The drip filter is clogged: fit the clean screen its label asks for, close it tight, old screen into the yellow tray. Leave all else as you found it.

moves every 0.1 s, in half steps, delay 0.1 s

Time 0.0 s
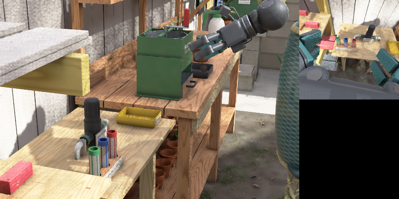C520 R534575558416551521535521591112e609488648

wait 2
R500500503 B500500501
B500500503
R500500503 B500500505
R498500504500502500500 B500500506
R498500507 B500500507
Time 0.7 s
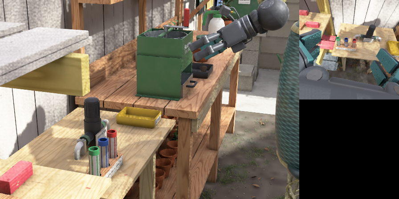C520 R534575558416551520534521592112e608488648

R500498508500502500500 B500500508
R499498511500504500500 B500500510
R498500513 B500500511
R496500514500504500500 B500500513
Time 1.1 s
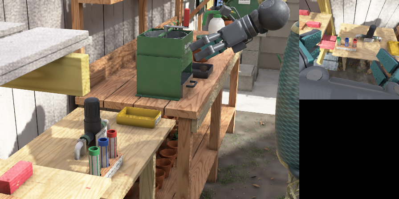C520 R535575557416551520534521592112e607488648

R496500517500504500500 B500500514
R496500520500504500500 B500500515
R499500523500506500500 B500500515
R497500524500506500500 B500500517
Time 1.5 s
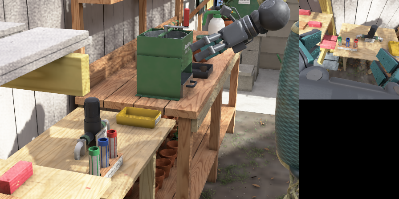C520 R534575555416551519533521592112e605488648

R496500525500506500500 B500500518
R496500528500508500500 B500500519
R496500531500508500500 B500500520
R494500529500508500500 B500500521
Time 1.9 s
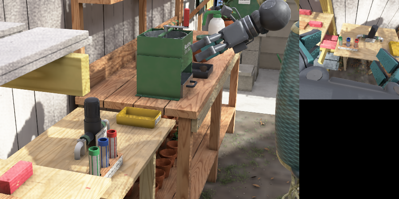C520 R535575555416551518533521592112e602488648

R496500531500508500500 B500500521
R494500532501508499500 B500500522
R494500535501508499500 B500500523
R494500535500510500500 B500500523
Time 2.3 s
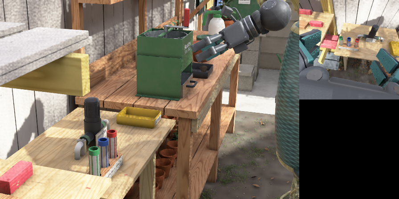C520 R535575554416551518532521592112e599487648

R494500538500510500500 B500500523
R494500538500510500500 B500500524
R494500538500510500500 B500500525
R494500538501510501500 B500500525
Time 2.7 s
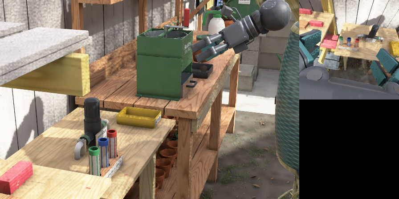C520 R535575554416551517532521592112e595487648

R494500538501510501500 B500500525
R494498541500510500500 B500500525
R492498542500510500500 B500500525
R492500542500510500500 B500500525
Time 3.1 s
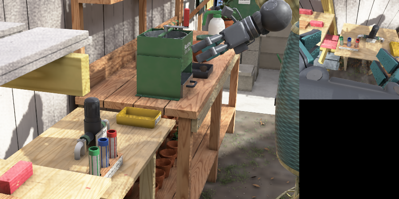C520 R535575553416551517531521593112e591487648

R495500539500510500500 B500500525
R495500539500510500500 B500500524
R494500541500510500500 B500500524
R494500541500510500500 B500500524
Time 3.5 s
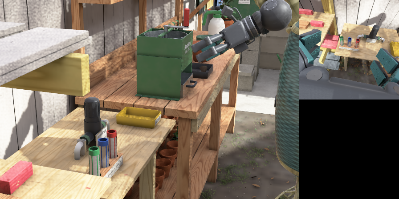C520 R535575553415551517531521593112e587486648

R492500539501510499500 B500500523
R493500536501510499500 B500500522
R494500538500510500500 B500500522
R495498537500510500500 B500500522
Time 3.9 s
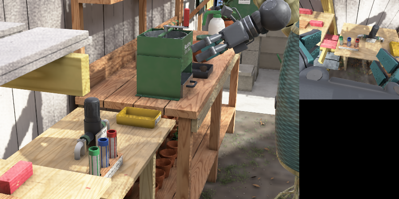C520 R535575554416551517531521593112e583486648

R494498535500510500500 B500500521
R494500535500510500500 B500500519
R496500534500508500500 B500500518
R494500532501508501500 B500500518
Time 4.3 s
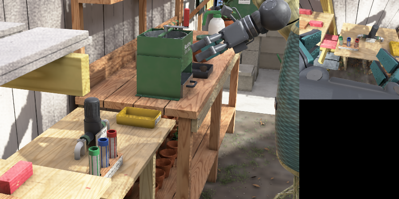C520 R535575554416551518532521592112e580486648

R496500531501508501500 B500500517
R496500528500508500500 B500500516
R496500525500508500500 B500500515
R496500525500506500500 B500500514
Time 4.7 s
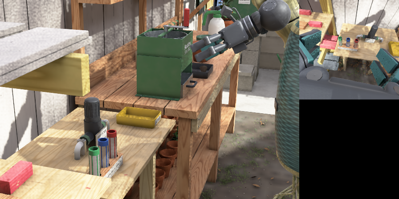C520 R535575555416551518533521592112e578486648

R497498524500506500500 B500500512
R496498522500506500500 B500500511
R498500521500506500500 B500500509
R498500518e496504514 B500500508
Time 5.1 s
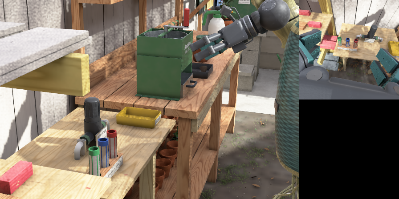C520 R534575556416551519533521592112e576486649

R498500515501504499500 B500500507
R496500514 B500500506
R498500510500504500500 B500500504
R500500508 B500500503
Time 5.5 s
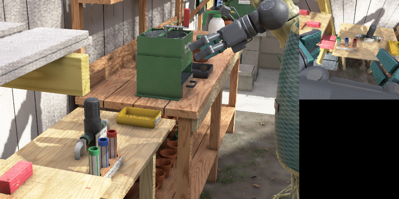C520 R534575557416551520534520592112e574486650

R501500507
R500500506
R500500506500502500500
hold
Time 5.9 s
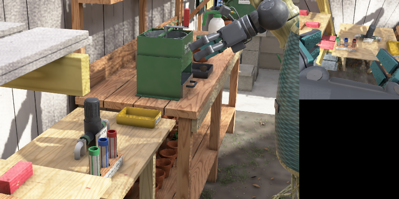C520 R534575558416551520535521592112e574486650

hold
R477508505484506506500
R450518513465514515500
R424528523454512520500
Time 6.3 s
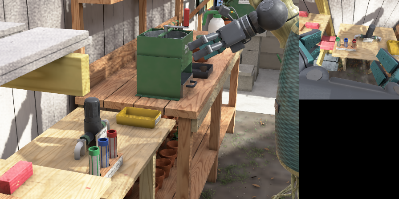C520 R533576558416550520536525590112e573487651

R409534528451506523500
R405538532461492522500
R405542535478478520500
R408544538499464517500
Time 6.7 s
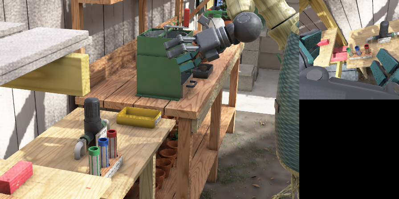C520 R514583564409541508533558575112e564496662

R412546540519450515500
R417546540538440515500
R422544541550434514500e527540608
R430538542555434513500e544522590
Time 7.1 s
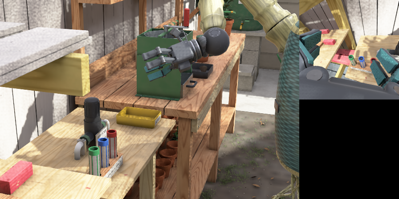C520 R494593573407532481500551586112e559509684

R439534539553438508500e546508569
R444534543548444502500e545496543
R447534546541450498500e539482519
R449532548534456490500
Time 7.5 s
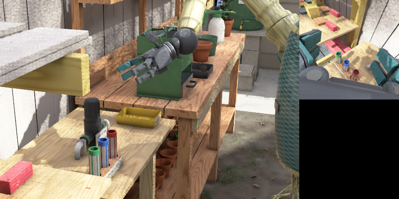C520 R480601582420539455457514589112e568512699

R451532553529462482500
R451534556524470473500
R450536558522480464500
R452538563519492456500e486436372
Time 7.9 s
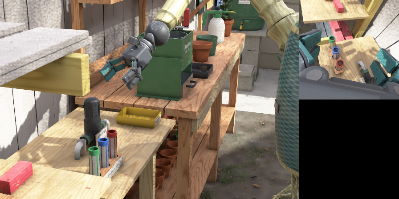C520 R469608593441559445434503575112e573505694

R453540564519504450500e473450354
R456540564519516450500e463464340
R459538562521524451500e457480336
R463536558523530454500
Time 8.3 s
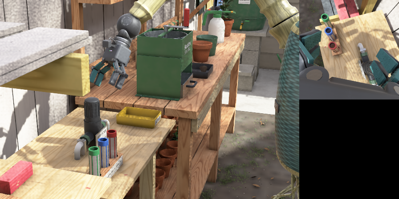C520 R458618610468584456440518578112e565494659

R466538561528536456500
R466540563530540459500
R467538562533542465500
R472536558535542471500
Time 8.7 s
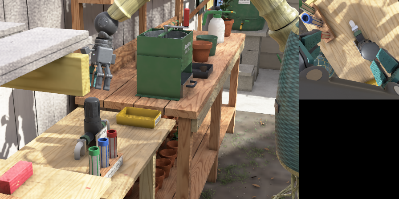C520 R451624622486596475464518591112e556498634

R478528544532534479500
R486522526525524488500
R494514514514514495500
hold
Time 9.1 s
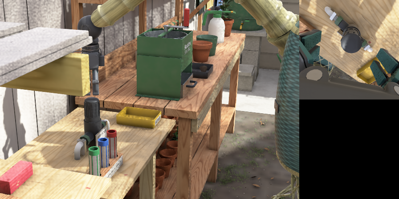C520 R446630632500600499491501600112e546509611

hold
hold
hold
hold
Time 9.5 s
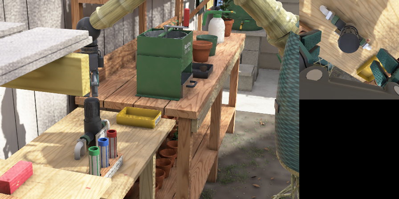C520 R446631632500600500492500600112e546509611

R500520500500500500464
R499540499
R499554499e478522509
R499554499
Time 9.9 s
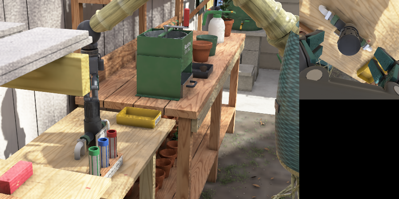C520 R446635632500600500492500600094e544511611

R500546500
R503536500
R500518500
R500506500
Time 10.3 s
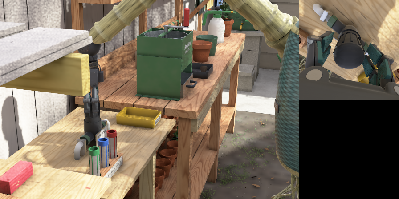C520 R445645632500600500492500600076e540516612

hold
R501500499500500500460
R501500499500500500460
R500500500500500500460
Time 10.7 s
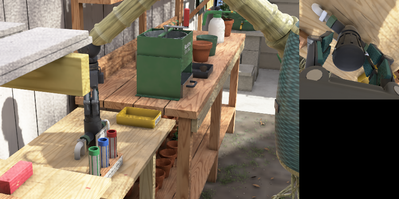C520 R445646632500600500492500600076e540516612

R500498500500500500460
R500498500500500500490
R500498500500500500490
R500498500500500500490
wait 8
R501496499500456500500
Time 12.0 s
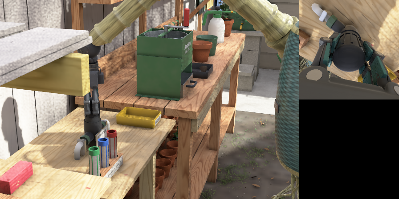C520 R445646632500600500492500600051e540516612

R501496499500412500500
R501496499497394500500e500486578
R500496500497392500500
R501496499497394500500
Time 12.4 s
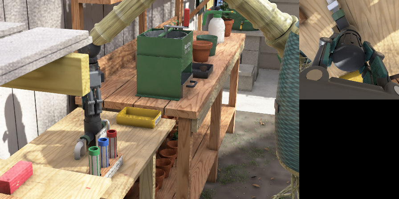C520 R446646632500600501444499583051e540514621

R500496497496396498500e500498584
R500496497496396498500
R500496497496396498500
R500496497496396498500e497512586
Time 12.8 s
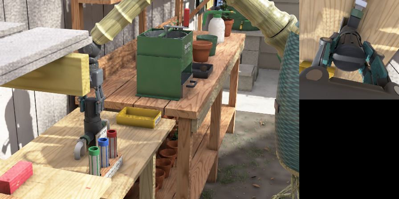C520 R446646632499600501402499519051e541513636

R500496497497394497500
R500496497497394497500
R500496497497396497500e496526576
R500496497497396497500
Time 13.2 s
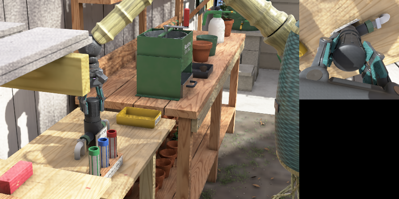C520 R446646632499600500418499443051e540516652

R500496497499396499500
R500496497499394499500e497532565
R499496496499394499500
R499496496499396499500
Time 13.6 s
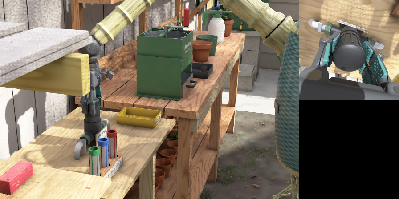C520 R446646632499600500482500402051e540522667

R499496496499396499500e497536557
R499496496499396499500
R499494496496396498500
R499494496496396498500e498540548
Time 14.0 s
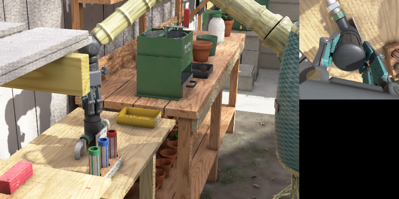C520 R446646632500600501557501418051e540529678

R499494496496394498500
R499494496496394498500
R499494496497394497500e498540540
R499494496497396497500
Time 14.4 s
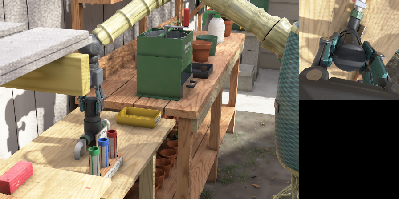C520 R446646632499600501598501482051e540536687

R499494496497396497500
R499494496497396497500e496538525
R499494496500396497500
R499494496500394497500e496534520
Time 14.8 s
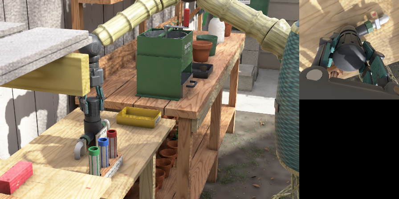C520 R446646632499600500582501557051e539544694

R499494496500394497500
R499494496500396497500
R499494496499396499500e496528514
R499494496500394500500
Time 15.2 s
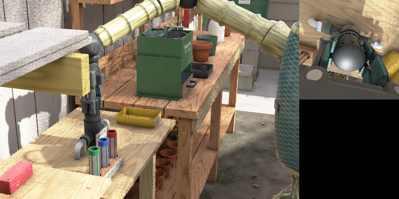C520 R446646632500600500518500598051e539550698

R499494496500402500517e497526511
R499494496500438500500
R499494496
hold
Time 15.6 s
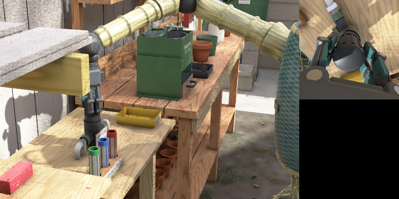C520 R445645632499600500454499589067e539555701

R501502499499508499500
R501502499499544499500
R501500499501584499500e499480487
R501498499503602500500
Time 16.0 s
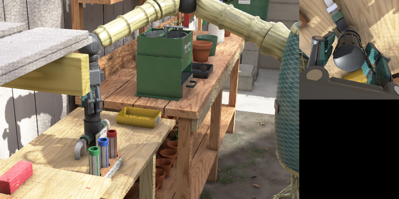C520 R445645632500600500465500594068e539554701

R500498497501606501500e501472483
R500500500501606501500
R500500500500606500500e501474483
R501498499500606500500
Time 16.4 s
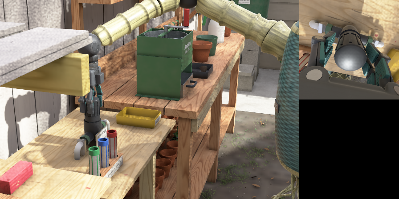C520 R446645632500600500541500591068e539548697

R501500499501606499500e501470477
R501498499503606500500
R499498499501606501500e503468473
R500498500501606501500
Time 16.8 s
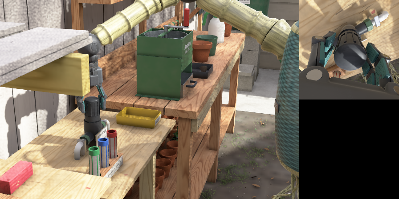C520 R446645632500600500597500525068e539540691

R501500501501606499500e500470470
R501498499501604499500
R501500499500604500500
R501498499501606501500e502466460
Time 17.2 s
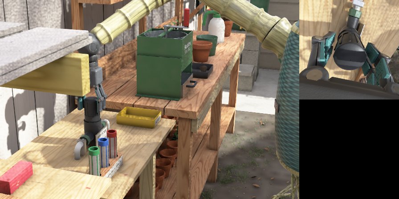C520 R446645632500600500590500457068e539535685

R500498500503606500500
R500500500501606499500
R500500500500606500500e501466450
R501498499501606501500
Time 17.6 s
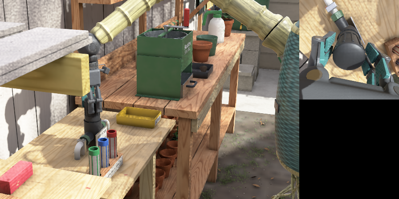C520 R446645632500600500532500405068e540527676

R501498499503606500500e501470445
R500500500501604499500
R500500500501604499500
R500500500503606500500
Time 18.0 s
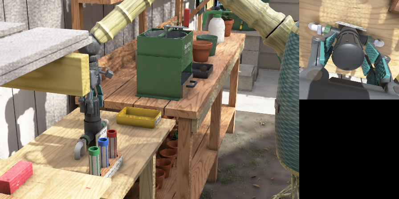C520 R446645632500600500455500411068e540520664

R500498497503606500500e502476431
R501498499501606501500
R501500501500604500500
R500500500501604499500e501490429
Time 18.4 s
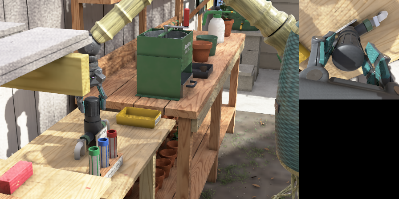C520 R446645632500600500405500469068e541515649

R499500499503606500500
R501500499503606500500
R501498499501606499500e501498429
R500498500501604499500
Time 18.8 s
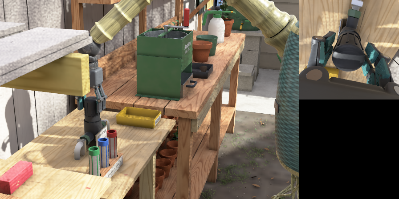C520 R445645632500600500412500547068e541513633

R499500501501598501500
R500500500501562501500
hold
hold
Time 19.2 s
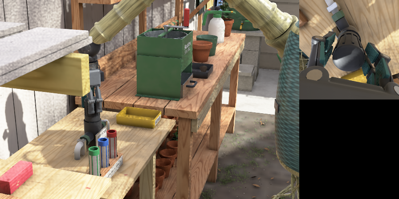C520 R445645632500600500459500591068e541514620

R500502500500498500460
R500500497500500500460
R500500497500500500460
R501500499500500500460
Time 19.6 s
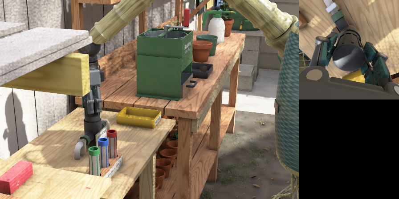C520 R445645632500600500460500591051e541514619

R501500499500500500490
R501500499500500500490
R501500499500498500490
hold
hold
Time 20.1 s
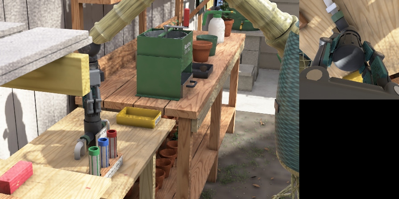C520 R445645632500600500459500591051e541514619

hold
hold
R501500499500456500500e500496535
R501500499500412500500
R503498500499394499500
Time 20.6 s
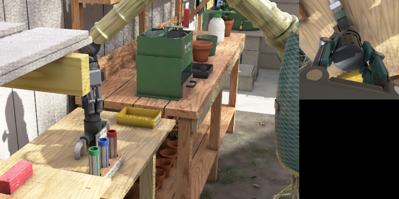C520 R445645632500600500440500580051e541514622

R501498501497394500500
R500498500497394500500e500504584
R500498500497394500500
R500498500496394498500
